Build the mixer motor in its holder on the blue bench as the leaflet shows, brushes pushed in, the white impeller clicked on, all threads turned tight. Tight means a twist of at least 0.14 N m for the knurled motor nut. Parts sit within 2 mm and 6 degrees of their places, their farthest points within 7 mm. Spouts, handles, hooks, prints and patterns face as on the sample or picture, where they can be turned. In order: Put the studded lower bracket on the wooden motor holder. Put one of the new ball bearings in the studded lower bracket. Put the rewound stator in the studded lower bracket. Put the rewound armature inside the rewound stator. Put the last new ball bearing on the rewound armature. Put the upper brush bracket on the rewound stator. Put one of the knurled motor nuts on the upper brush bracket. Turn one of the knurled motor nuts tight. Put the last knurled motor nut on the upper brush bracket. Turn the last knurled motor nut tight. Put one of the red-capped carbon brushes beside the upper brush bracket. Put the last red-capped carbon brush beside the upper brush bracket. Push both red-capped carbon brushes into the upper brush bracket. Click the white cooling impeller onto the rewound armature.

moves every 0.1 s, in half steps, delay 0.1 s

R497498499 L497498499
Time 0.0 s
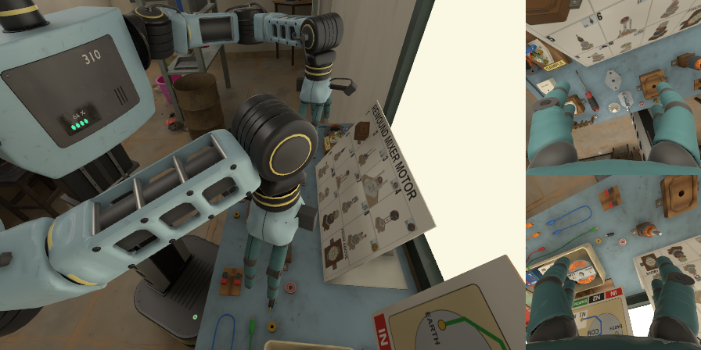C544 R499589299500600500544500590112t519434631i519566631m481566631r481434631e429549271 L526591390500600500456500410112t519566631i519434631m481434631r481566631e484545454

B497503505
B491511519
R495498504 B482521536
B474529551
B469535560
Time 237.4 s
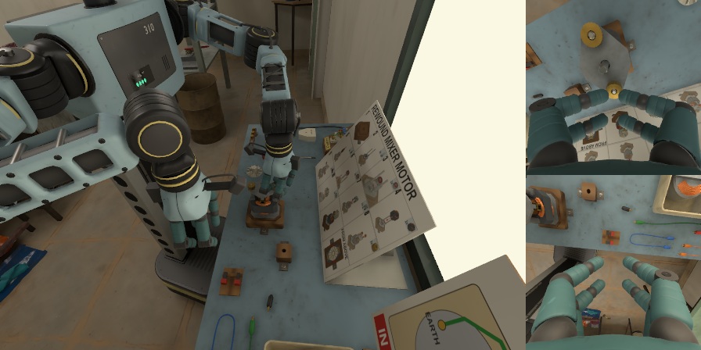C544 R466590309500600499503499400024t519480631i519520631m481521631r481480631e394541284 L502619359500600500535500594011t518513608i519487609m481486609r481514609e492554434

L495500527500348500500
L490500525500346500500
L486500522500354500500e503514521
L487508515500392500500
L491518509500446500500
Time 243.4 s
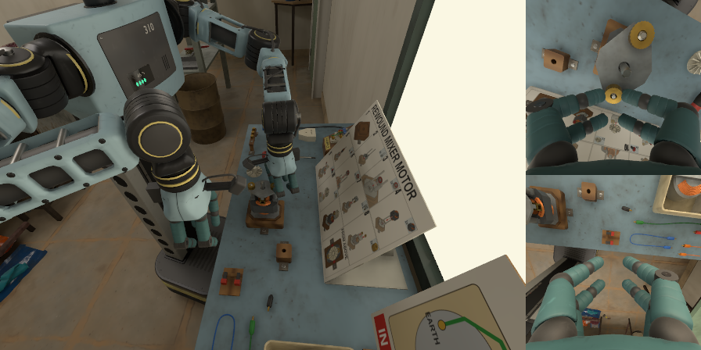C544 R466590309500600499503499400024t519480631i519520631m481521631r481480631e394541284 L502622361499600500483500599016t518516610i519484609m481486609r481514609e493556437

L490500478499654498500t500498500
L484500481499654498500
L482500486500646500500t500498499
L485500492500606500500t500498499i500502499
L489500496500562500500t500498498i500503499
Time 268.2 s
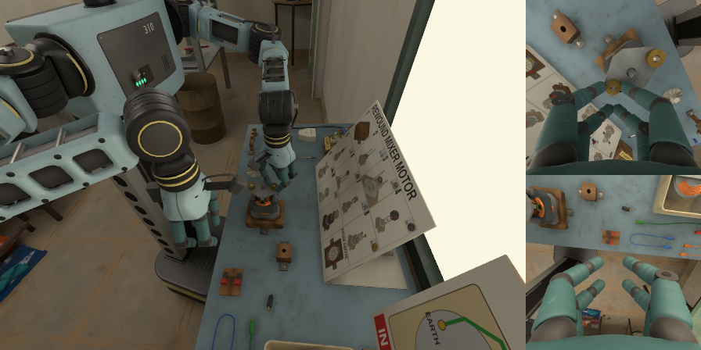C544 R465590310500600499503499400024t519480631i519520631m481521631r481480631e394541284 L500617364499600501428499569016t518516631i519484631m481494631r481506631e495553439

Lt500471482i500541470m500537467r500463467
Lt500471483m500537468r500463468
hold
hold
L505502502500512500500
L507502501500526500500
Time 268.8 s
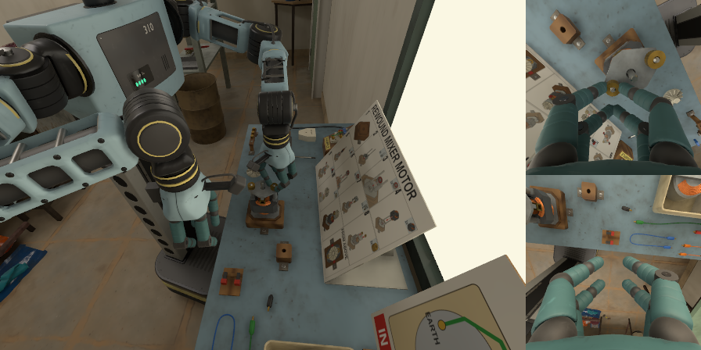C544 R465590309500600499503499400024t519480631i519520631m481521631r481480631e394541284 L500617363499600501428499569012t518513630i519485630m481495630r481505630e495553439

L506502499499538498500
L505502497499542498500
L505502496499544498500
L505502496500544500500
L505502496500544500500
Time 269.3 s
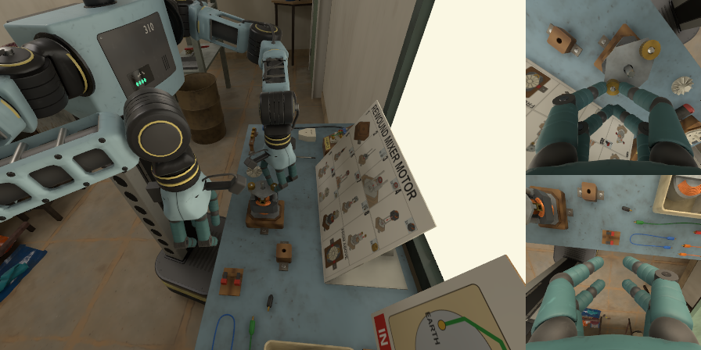C544 R465590310500600499503499400024t519480631i519520631m481521631r481480631e394541284 L501617363500600500445500584012t519513630i519485630m481495630r481505630e495553439

L505502496500542500500
L503502496499532498500
hold
hold
hold
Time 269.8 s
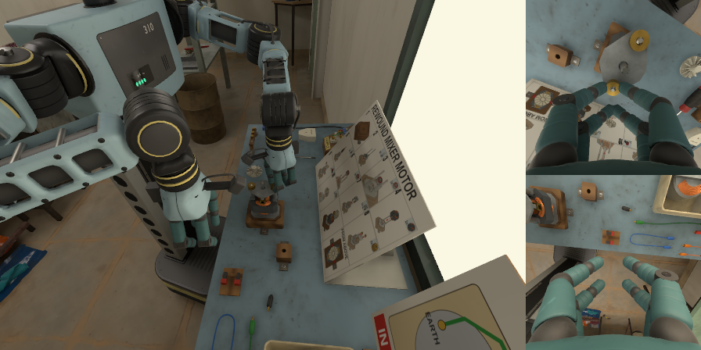C544 R465590310500600499503499400024t519480631i519520631m481521631r481480631e394541284 L502617362500600500467500594012t519513629i519486630m481495630r481505630e494553437

hold
hold
L503502501500512500500
L504502498500520500500
hold
hold
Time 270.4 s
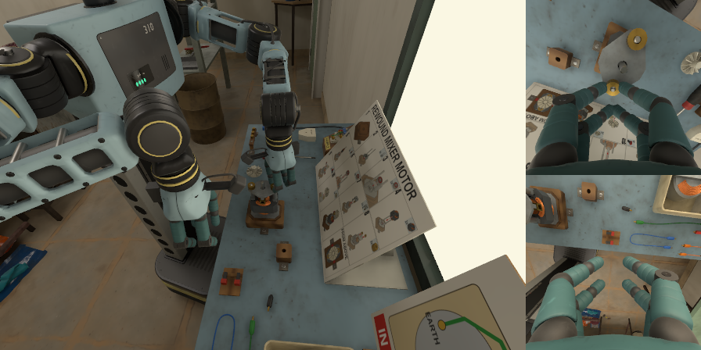C544 R465590310500600499503499400024t519480631i519520631m481521631r481480631e394541284 L502617362500600501472499596011t519513629i519486630m481495630r481505630e494553437

hold
hold
Lt499473485i501540471
hold
L499500503500500500500
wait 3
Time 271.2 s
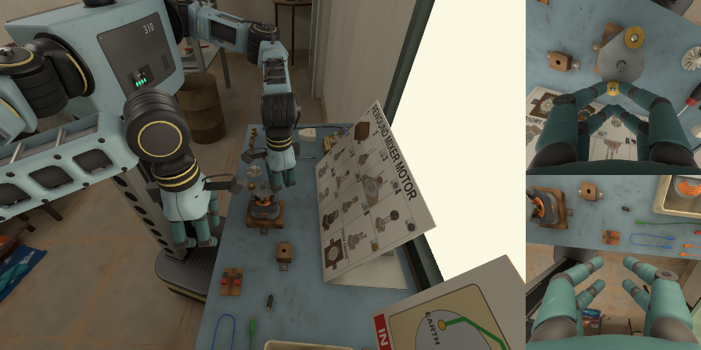C544 R465590310500600499503499400024t519480631i519520631m481521631r481480631e394541284 L502617362500600501476499597012t519513629i519486630m481495630r481505630e494553437

L499498503i501540470
Li501540470
Lm500536468r500464468
Lm500535468r500465468
Lt499474486i500539472m500533470r500467470
Lt499487495i500521490m500517489r500483489
Lt500501500i500499500m500496500r500504500
Lt500502500i500498500m500494501r500507501
Lt500504500i500496500m500492501r500508501
Lt500506500i500494500m500486501r500514501
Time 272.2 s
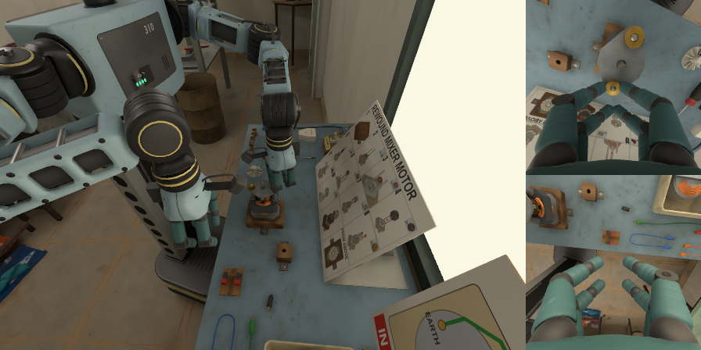C544 R465590310500600499503499400024t519480631i519520631m481521631r481480631e394541284 L502617362500600501476499597016t519515630i519483631m481492630r481508629e494553437

Lt499508501i500494500r500512501
Lt499506501i500498501
Li500501500
L499492503t500503501r500501500
L501478502499502498500
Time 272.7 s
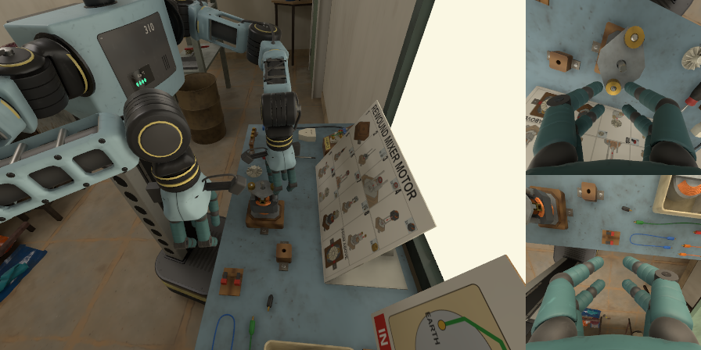C544 R465590309500600499503499400024t519480631i519520631m481521631r481480631e394541284 L502617361500600501476499597028t518523631i519479631m481479631r481521631e494553437

L501462502t500500501
L501454502t500496500m500501500
L499460503r500499500
L499474503
hold
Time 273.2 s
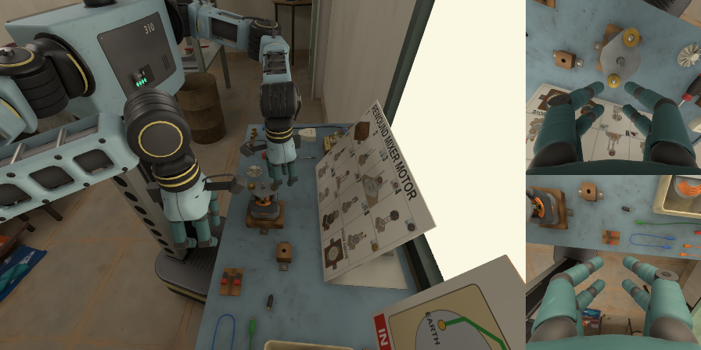C544 R466590310500600499503499400024t519480631i519520631m481521631r481480631e394541284 L502611361500600500477500597026t519522631i519480631m481479631r481521631e495550438

hold
hold
R497502504500498500500t500501500i500498500 L501498506
R496518502500484500500t500503499i500494498m500496499r500504499 L505492524
R496540500500464500500t500514495i500478492m500480493r500520493 L513486547
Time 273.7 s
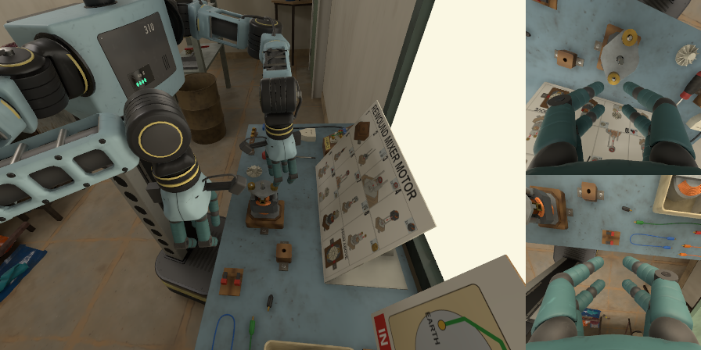C544 R465591310500600500504500400023t519480631i519520631m481521631r481480631e394541284 L502609362500600501477500597025t519520631i519480631m481480631r481521631e495549438

R496570497500438500500t500503499i500494498m500496499r500505499 L525476581
R495596498500418500500t500513495i500481491m500481492r500519492 L535470612
R494612496500404500500t500495503i500510504m500507504r500492504 L541464633e526480625
R491620495500398500500i500510504 L544460643
R490622494499394498500r500490504 L545458647501500502500
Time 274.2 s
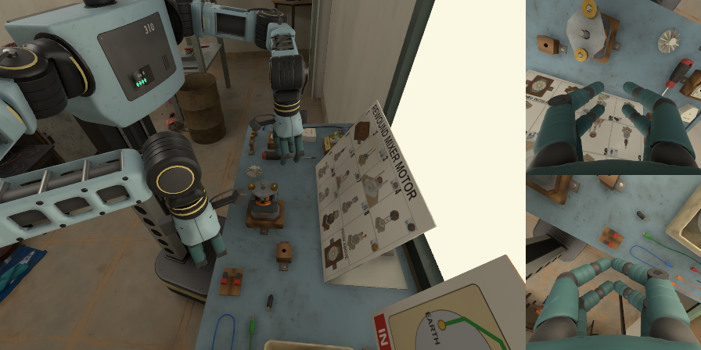C544 R465607309500600500549500413002t519489629i519507627m481509628r481491628e393544284 L508604379501600500477500597025t519520631i519480631m481480631r481521631e500548453

R490624494499394498500 L545458647
R492622493499394498500 L545458647
R493618494500396500500m500501500 L545458647
R494602496500410500500 L547460646e469476617
R495582498499428498500 L545462640e464474606
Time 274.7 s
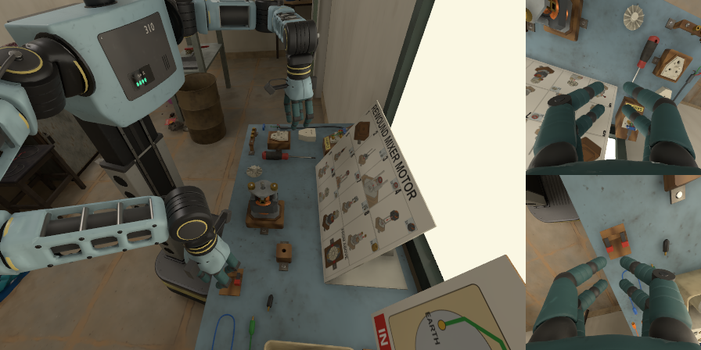C544 R464633307500600500596501472017t519484631i519517631m481516631r481484631e395552285 L519595410500600499477501597025t519520631i519480631m481480631r481521631e498543485

R495552498499454498500 L538466622
L528472595
L516482561
hold
L503496512
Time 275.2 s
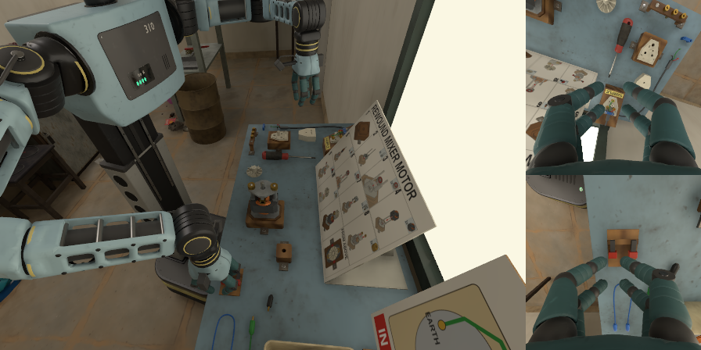C544 R463640307500600500600500491017t519484631i519517631m481517631r481483631e396553286 L524591428500600500477500597025t519520631i519480631m481480631r481521631e493540497

L502498504500500500500
hold
hold
L496500502
R496504502
R496508502
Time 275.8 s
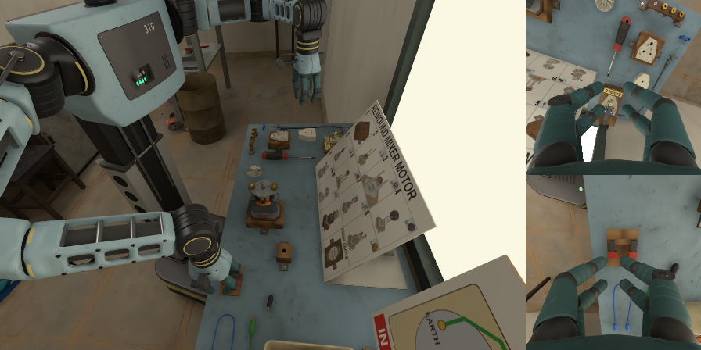C544 R463640306500600500600500491017t519484631i519517631m481517631r481483631e396553286 L525590428500600500477500597025t519520631i519480631m481480631r481521631e492540498

R496512502
R498514501
R498514501
R498514501
R498514501
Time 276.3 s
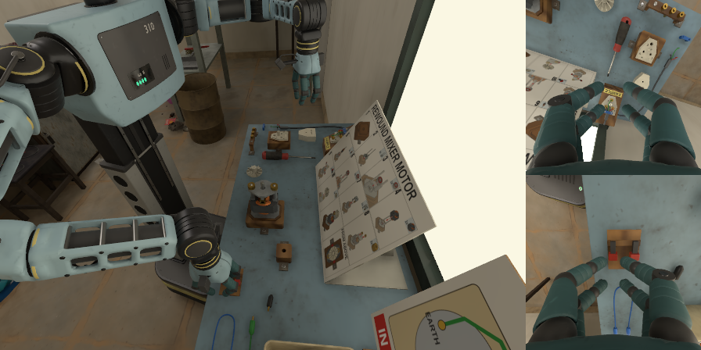C544 R463642306500600500600500491017t519484631i519517631m481517631r481483631e397554286 L525590428500600500477500597025t519520631i519480631m481480631r481521631e492540498

R496514502
R498514501
R497514499
R497514499
R498514501
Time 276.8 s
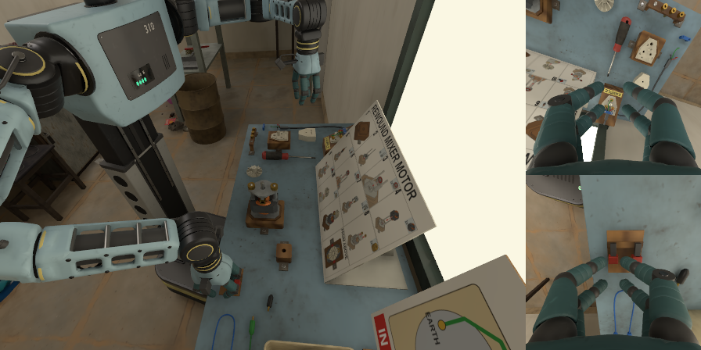C544 R463646306500600500600500491017t519484631i519517631m481517631r481483631e397555287 L525590428500600500477500597025t519520631i519480631m481480631r481521631e492540498

R498514501
hold
hold
hold
hold
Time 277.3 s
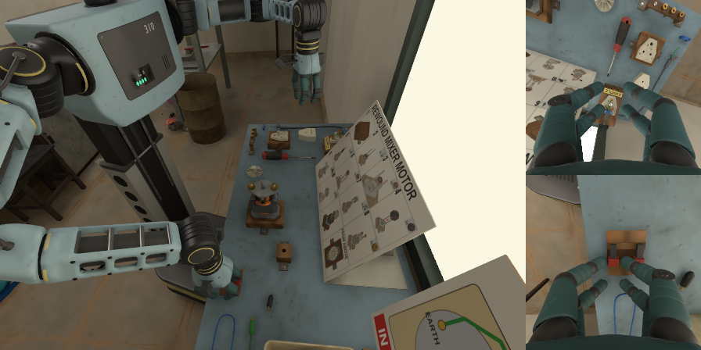C544 R463648306500600500600500491017t519484631i519517631m481517631r481483631e398556287 L525590428500600500477500597025t519520631i519480631m481480631r481521631e492540498

Rt500505500i500495500m500495500r500504500
hold
Rt500505500i500495500m500495500r500504500
Rt500500499i500501500m500495500r500504500
Rm500495500r500504501
R498500501i500500499m500495500r500504500
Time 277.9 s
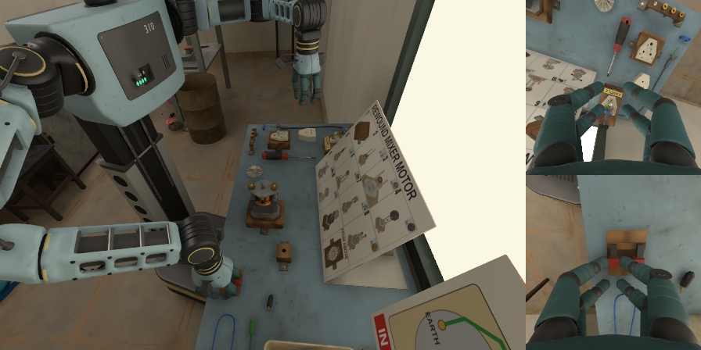C544 R463648306500600500600500491011t519487632i519515632m481511631r481488631e398556287 L525590428500600500477500597025t519520631i519480631m481480631r481521631e492540498

Rm500495500r500505500
Rt500499501m500496500r500506500
Rt500502499i500495498m500495498r500505498
Rt500508497i500486495m500487493r500512494
Rt500515494i500478490m500479488r500520488
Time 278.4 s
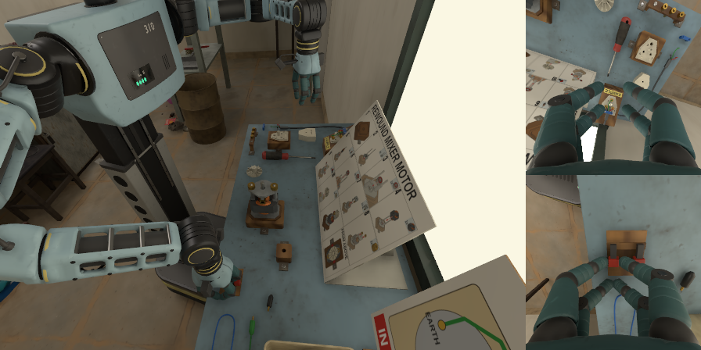C544 R463648306500600500600500491013t519486631i519515631m481506632r481493632e398556287 L525590428500600500477500597025t519520631i519480631m481480631r481521631e492540498

Rt500515494i500478490m500479487r500521488
R499496503
R499482503
R498468501t500513494
R498458501m500480488
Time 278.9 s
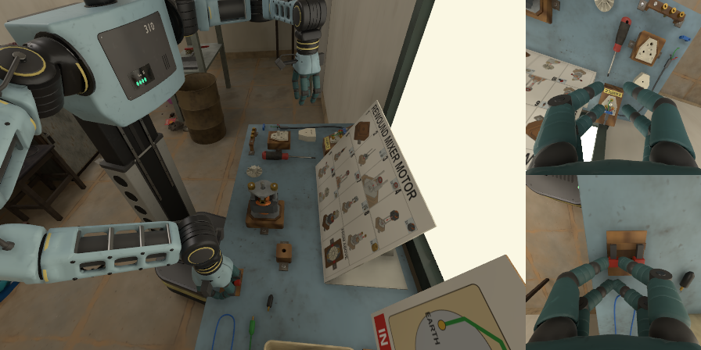C544 R463647306500600500600500491008t519488630i519513630m481505630r481494630e398556287 L525590428500600500477500597025t519520631i519480631m481480631r481521631e492540498

R498458501
R498468501
hold
hold
hold
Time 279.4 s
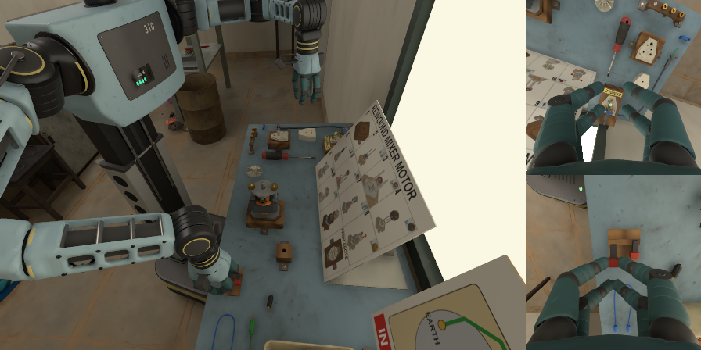C544 R463640306500600500600500491008t519488630i519512630m481505630r481494630e396554286 L524590428500600500477500597025t519520631i519480631m481480631r481521631e492540498

hold
R509492514
R518482529
R536470554
R548458573e560508509
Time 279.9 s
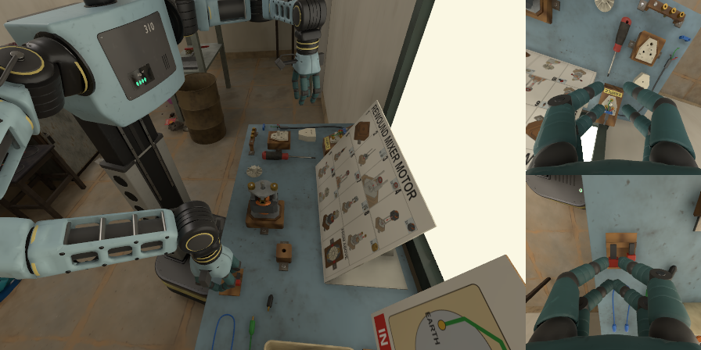C544 R464639309500600500600500491008t519488630i519512630m481505630r481494630e397554286 L524590428500600500477500597025t519520631i519480631m481480631r481521631e492540498

R559450587
R563446596
R567444599
R567444599500500500500
R563448596
